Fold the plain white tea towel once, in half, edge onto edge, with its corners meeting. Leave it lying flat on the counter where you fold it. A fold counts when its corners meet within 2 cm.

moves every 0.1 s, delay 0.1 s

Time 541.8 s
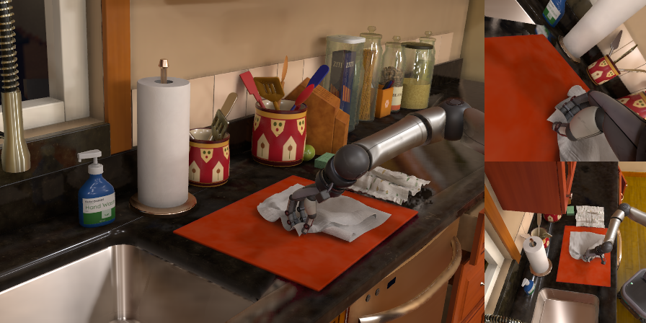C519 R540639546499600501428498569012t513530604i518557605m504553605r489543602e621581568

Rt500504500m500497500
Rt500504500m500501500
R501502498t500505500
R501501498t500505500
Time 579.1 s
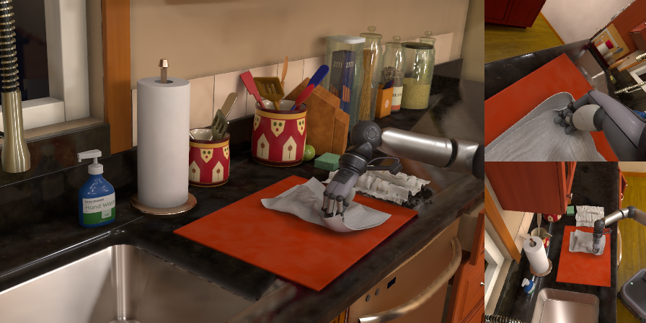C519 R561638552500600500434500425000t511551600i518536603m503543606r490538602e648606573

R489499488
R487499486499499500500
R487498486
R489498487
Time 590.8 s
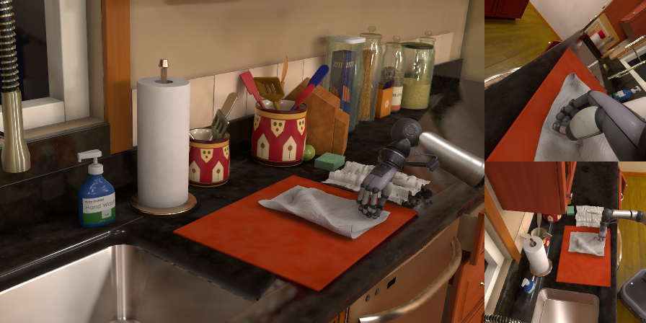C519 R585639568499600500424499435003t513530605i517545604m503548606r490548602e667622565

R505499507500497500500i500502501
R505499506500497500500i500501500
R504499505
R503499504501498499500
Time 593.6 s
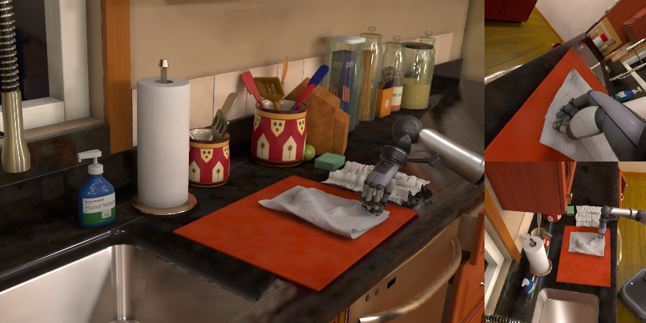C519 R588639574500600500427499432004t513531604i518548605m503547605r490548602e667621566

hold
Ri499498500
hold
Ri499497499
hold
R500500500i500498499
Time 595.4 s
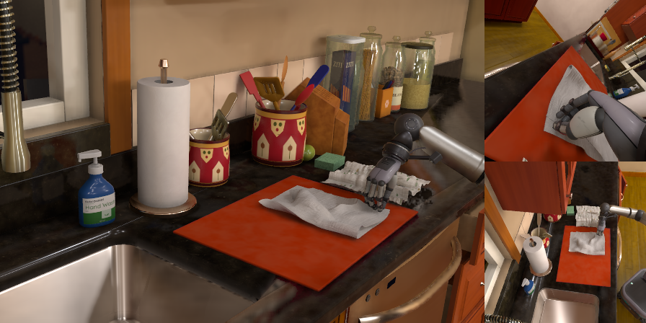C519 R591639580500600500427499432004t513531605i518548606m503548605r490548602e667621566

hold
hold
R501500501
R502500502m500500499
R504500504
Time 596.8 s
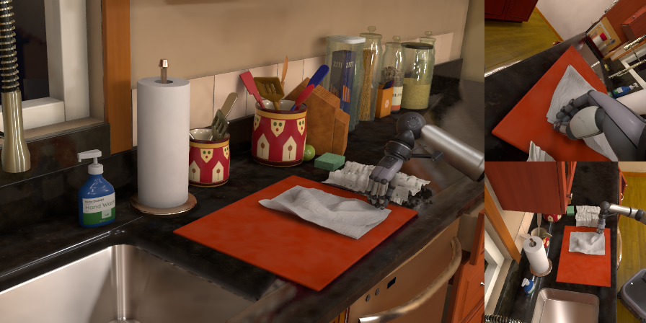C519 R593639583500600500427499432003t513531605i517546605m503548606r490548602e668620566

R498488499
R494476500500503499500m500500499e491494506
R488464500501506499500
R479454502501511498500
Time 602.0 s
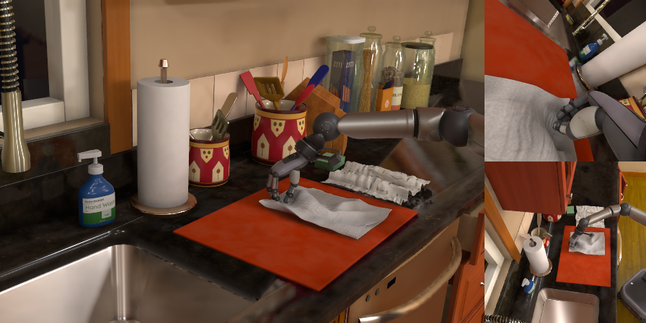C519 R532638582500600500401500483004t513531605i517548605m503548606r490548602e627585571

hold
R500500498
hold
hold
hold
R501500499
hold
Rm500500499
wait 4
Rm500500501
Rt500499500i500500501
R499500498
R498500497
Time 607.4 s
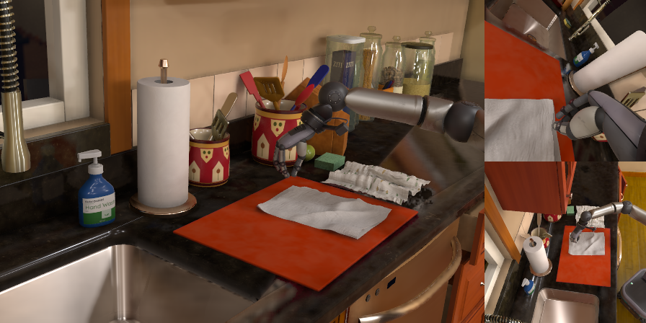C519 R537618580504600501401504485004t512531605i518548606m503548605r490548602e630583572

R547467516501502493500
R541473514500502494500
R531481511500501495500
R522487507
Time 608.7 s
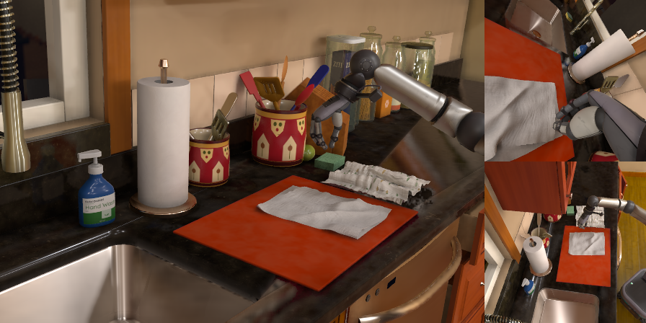C519 R557605589513599502401513489004t512531605i518547606m503548605r490548602e638589574

R495523515501522504500
R494527516501524505500
R493530517502525505500
R493532517502525505500
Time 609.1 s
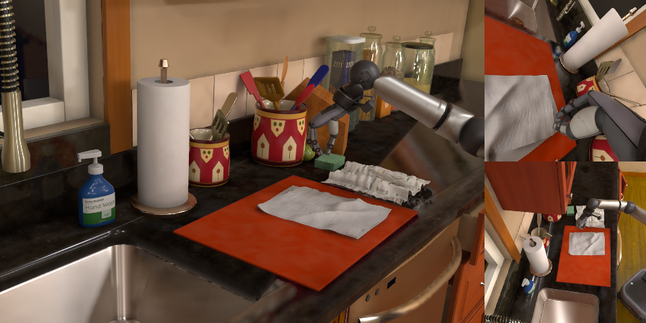C519 R555611593510599500401510509004t512531605i518547606m503548605r490548602e641593575

R493535517502526505500
R494537516502525505500
R494539515502523505500
R495541513501520504500
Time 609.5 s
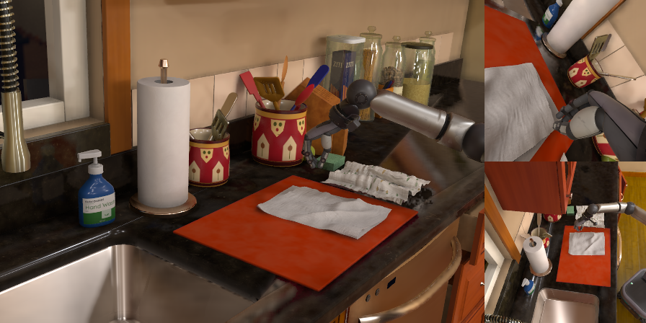C519 R553622598505600500407505535004t512531605i518547606m503548605r490548602e643596575

R496539510501516503500
R497535507501511502500
R499527504501507502500
R500518502
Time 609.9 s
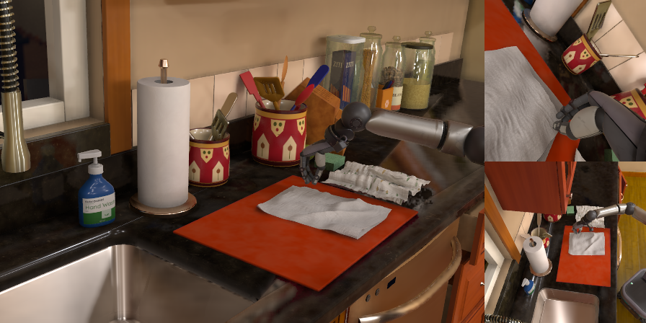C519 R551634602501600500415501552004t512531605i518547606m503548605r490548602e644597575

R500510500
hold
hold
hold
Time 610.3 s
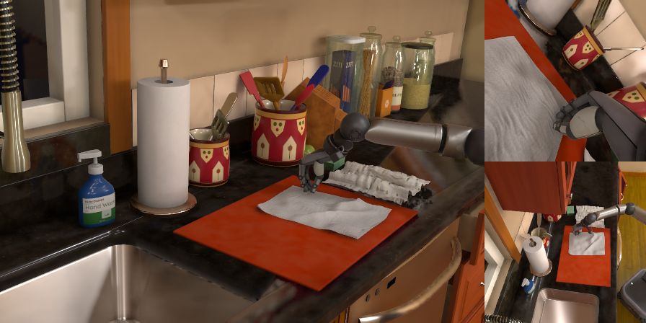C519 R551639603500600500417500555004t512531605i518547606m503548605r490548602e644597575

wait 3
R499500500500499500500
R497500502500497500500
R495500504500495499500
R493499506500493500500i500501500
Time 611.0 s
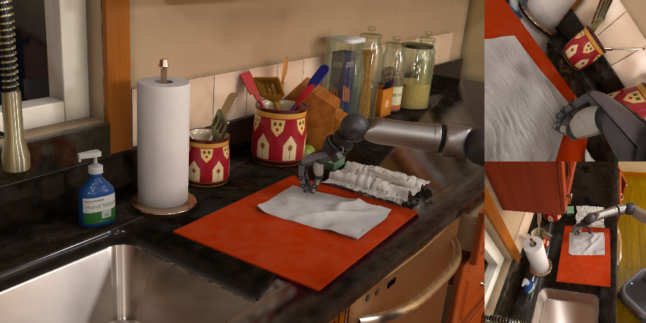C519 R550639603500600500416500554003t512531605i517547605m503548605r490548602e644597575

R491500507500492500500
R491500507500492500500
R492499506500493500500i500502500
R494499506500494500500
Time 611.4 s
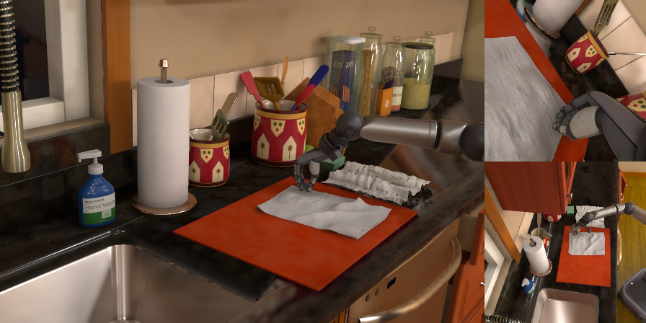C519 R548639605500600500412500547004t512531605i517547605m503548605r490548602e641595575

hold
R498499502i501500500
Ri500499500
hold
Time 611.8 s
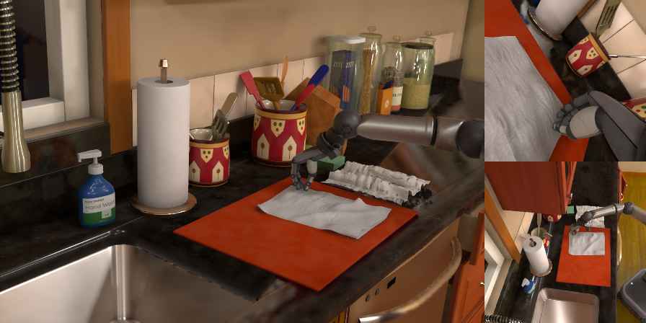C519 R546639606500600500410500543004t513531605i518548605m503548605r490548602e639593574

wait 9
Rt500501499
R500500499
R499500500500499500500
R497500501
R495500502500497500500r500498500
R494500504501496500500t501506498i500497499m500498499r500495500
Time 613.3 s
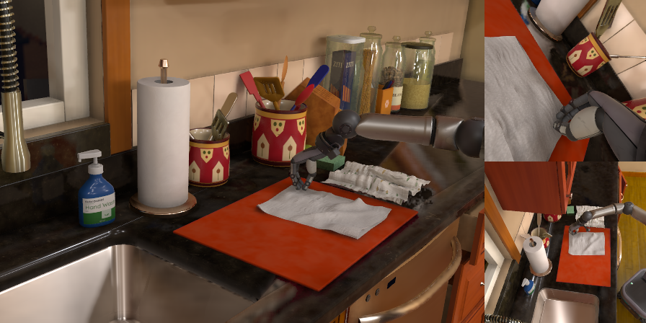C519 R546639607500600500409500542003t513532604i517547605m503548605r490548602e638592574

R493500505500496500500t501512496i500494498m500497499
R492499506500496500500t502515494i500493497m500496498
R493499505500497500500
R494498504501497500500t500494502i500504501m500502501r500505500
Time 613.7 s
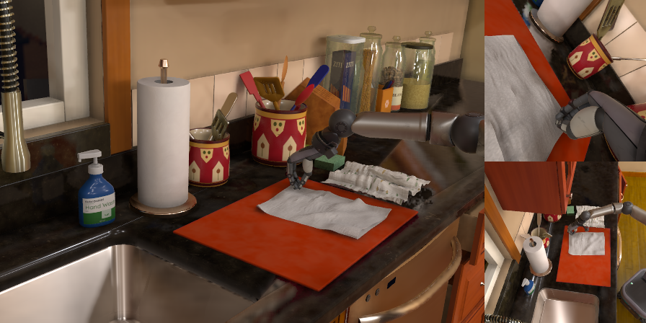C519 R544639608501600500408501539000t513538602i518544604m503545603r490543602e635589574

Ri499505502m500503502
hold
hold
Rt500498501
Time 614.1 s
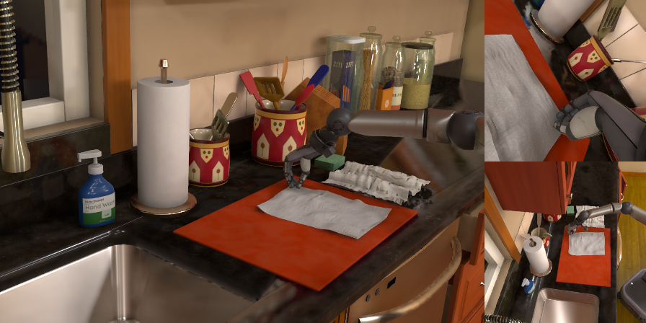C519 R542639609501600501407500537003t513532604i517548606m503547605r490548602e633587573

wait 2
R501495499i501501500
R501488499t500496500i501505500m500504500r500504500
R503476497499499500500t500487500i501515500m500513500r500511500
R505463494499497499500t500480500i500520500m500519500r500516500
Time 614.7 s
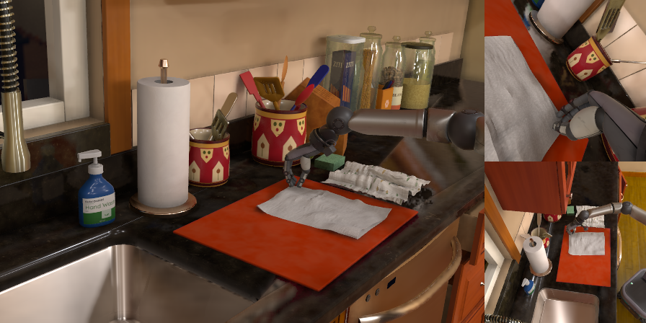C519 R542637610501600501407500537008t512529605i518551606m503549605r490550602e633587573

R510452490499495497500t500474500i500524500m500520501r500520500
R515444487499492496500t500472500i500525500m500523501r500525500
R520441483499490495500t500476498i500519499m500524500r500522500
R524440480499487494500i500512498m500519499r500517499
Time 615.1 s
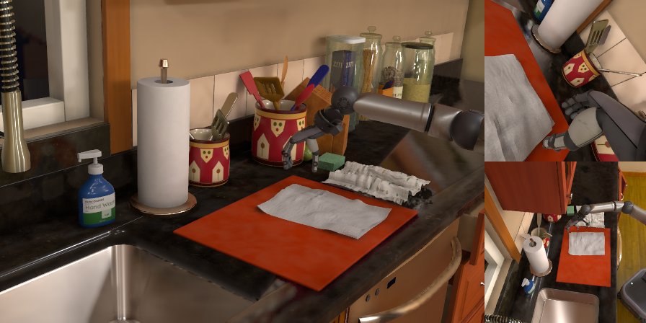C519 R545623607503600500405503531065t512500605i518580606m503575606r490575603e635588574

R527442477499486493500i500505498r500510499
R529444474498485492500r500506499
R530446473498484492500
R530449472498484491500
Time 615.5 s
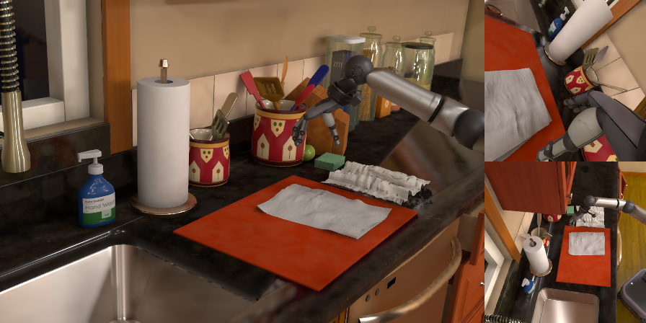C519 R554606601510600499402510517080t512490603i518585606m503589605r490589602e637588574

R528455475498485492500
R524462477498486493500
R518472483499489494500
R513481488499493496500
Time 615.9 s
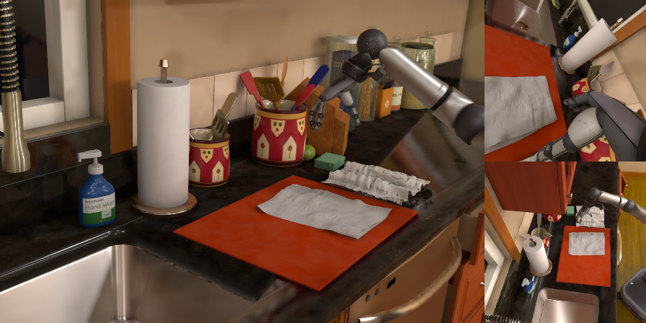C519 R562593594518598500402518502080t512490603i518585606m503590605r490590602e636585574

R507489492
R504494495
R501497497500499499500
Ri500504499
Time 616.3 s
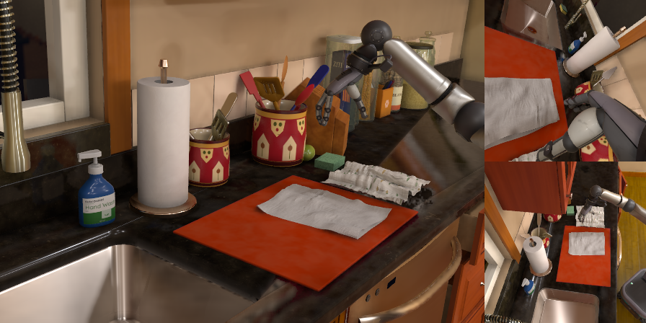C519 R565589592520598500402520497080t512490603i518585605m503590605r490590602e636583574

R500499499
hold
hold
hold
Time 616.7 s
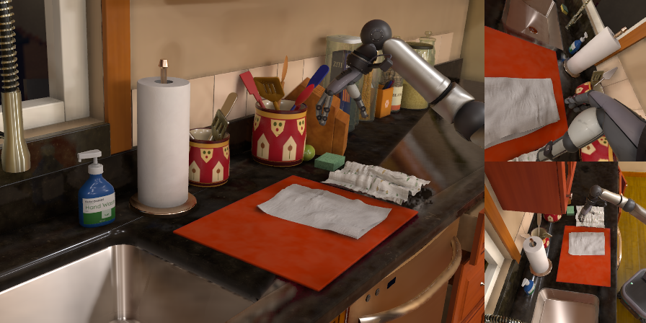C519 R565589592521598500402521497080t512490603i518589604m503590605r490590602e636583574

hold
hold
hold
hold
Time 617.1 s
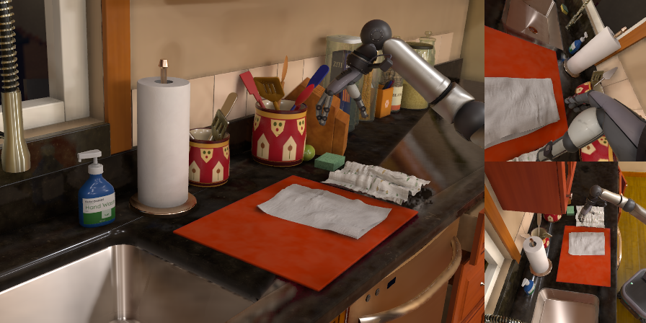C519 R565589592521598500402521497080t512490603i518589604m503590605r490590602e636583574

hold
hold
hold
hold
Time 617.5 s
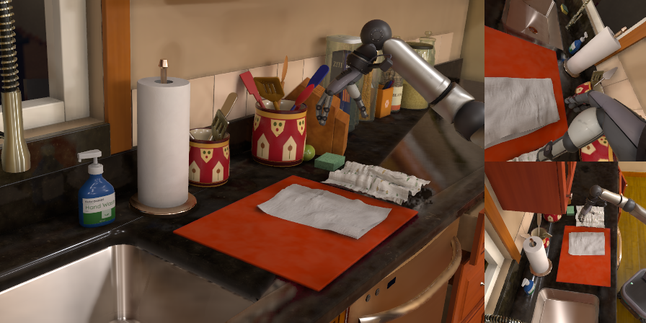C519 R565589592521598500402521497080t512490603i518589604m503590605r490590602e636583574

done
